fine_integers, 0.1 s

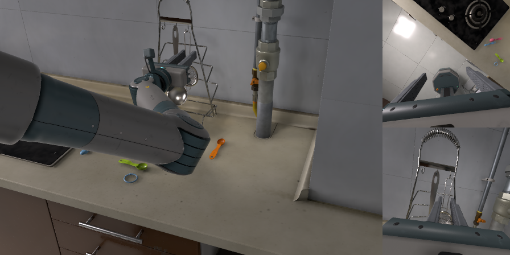R 658 -814 260, 67 -74 3, -75 -67 4, 26. L 611 -88 420, 0 0 -100, 0 -100 0, 128. Camera -503 -360 751, 80 -31 -51, -38 -92 -4
65824,-81389,26034,16944,-7195,17219,2623,61080,-8776,41979,-31396,-22,32,12800

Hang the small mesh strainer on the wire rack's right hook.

63781,-79003,25943,16921,-7192,17233,2623,61028,-8760,42010,-31407,-22,9,12800
